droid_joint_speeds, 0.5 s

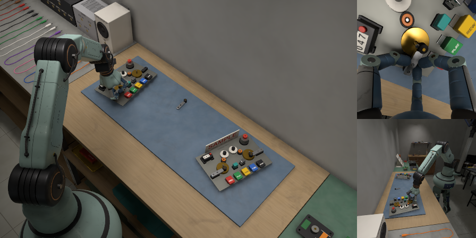R joints 55 50 83 -9 38 123, 311 -529 889, -7 -19 -98, -98 -15 10, 12, tips 0 -20 132, 10 6 132, -8 6 132. Torso joints 310. Base. Camera -649 116 2085, 43 -47 -77, -72 -69 2

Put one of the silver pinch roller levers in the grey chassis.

[0.00, 0.01, -0.01, 0.00, 0.00, 0.00, 0.92, 0.000, -0.009, 0.004, 0.000, 0.005, 0.000, -0.003, 0.008, 0.003, 0.000, 0.000, 0.000, 0.000]
